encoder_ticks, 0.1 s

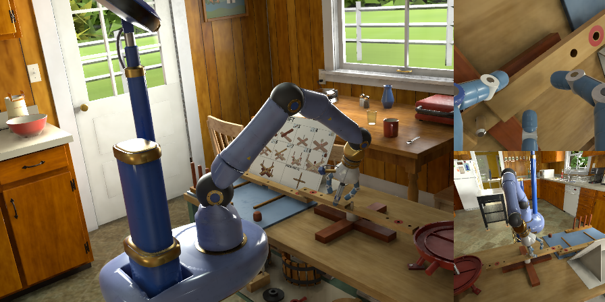R joints 34 38 23 96 11 55 -53, 529 -48 890, 1 40 -92, 86 47 21, 51, tips 0 -33 147, 29 17 146, -29 17 147. Torso joints 497. Base. Camera -651 -1132 1617, 53 79 -31, 80 -59 -11
2439,2476,2311,3144,2173,2671,1447,51,0,-33,147,29,17,146,-29,17,147,497,0,0,2048

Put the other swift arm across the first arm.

2414,2442,2322,3151,2188,2685,1487,53,0,-34,147,30,17,146,-30,18,147,497,0,0,2048
